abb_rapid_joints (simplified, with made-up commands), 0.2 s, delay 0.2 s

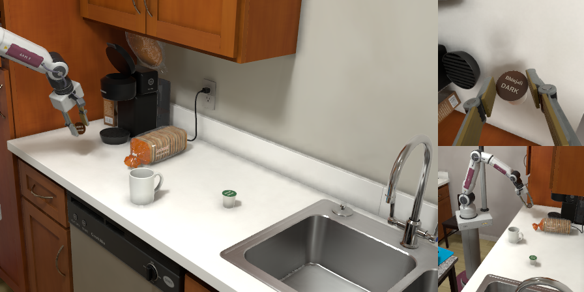R joints -53 14 106 19 37 -117, 315 479 133, 9 45 -89, -38 -81 -45, 46. Camera 993 -1252 819, -9 92 -38, 99 12 6
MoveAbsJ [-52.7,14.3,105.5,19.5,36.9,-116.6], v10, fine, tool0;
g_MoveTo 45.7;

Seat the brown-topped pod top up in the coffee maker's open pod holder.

MoveAbsJ [-60.7,12.7,100.0,-1.1,35.4,-112.3], v500, fine, tool0;
g_MoveTo 43.1;
